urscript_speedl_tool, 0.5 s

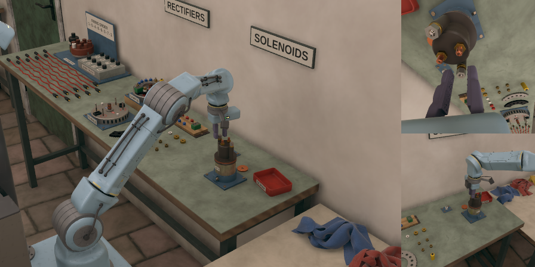R 48 913 1655, 0 100 0, -90 0 -43, 22. Camera 1080, 0 48 88, 100 1 0

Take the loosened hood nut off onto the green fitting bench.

speedl(in_tool([-0.018, -0.009, 0.000, 0.00, 0.01, 2.00]), a=5)
rq_move(176)
